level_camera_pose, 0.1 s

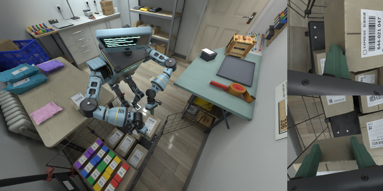R -31 826 278, 10 98 -15, -82 17 54, 54. L 66 826 448, 8 86 -51, -72 -30 -63, 0. Base. Camera 1490, -1 77 64, 100 2 0
R492707320510598485418517554054 L516706362508586449428470437000 B500500500

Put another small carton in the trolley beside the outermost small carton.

R496719322511598485418517555054 L516718361504584445427465441000
